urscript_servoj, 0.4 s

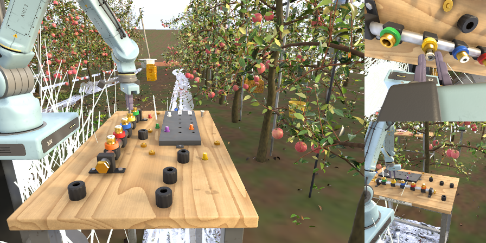R joints 21 29 37 127 -42 38 3, 447 57 951, 0 0 -100, 45 -89 0, 18. Torso joints 546. Camera 638 -800 1155, 1 95 -30, 100 -1 0
servoj([0.3688, 0.5093, 0.6442, 2.2187, -0.7395, 0.6685, 0.0593])
rq_move(191)
set_torso([0.546])

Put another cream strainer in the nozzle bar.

servoj([0.3559, 0.5271, 0.6298, 2.2258, -0.7631, 0.6433, 0.0952])
rq_move(225)
